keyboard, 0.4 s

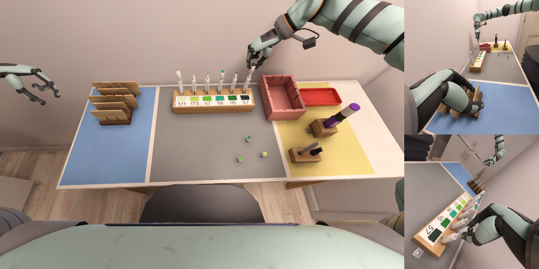R 175 370 440, 0 100 2, -100 0 -1, 3, tips 13 28 104, 13 50 105, 6 38 53. L -437 347 284, 36 82 -44, -76 -1 -64, 15, tips 13 -20 104, 13 -59 105, 6 -36 62. Base. Head 0 57. Camera 552, 0 90 43, 100 0 0

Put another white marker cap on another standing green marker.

R> f21 x3
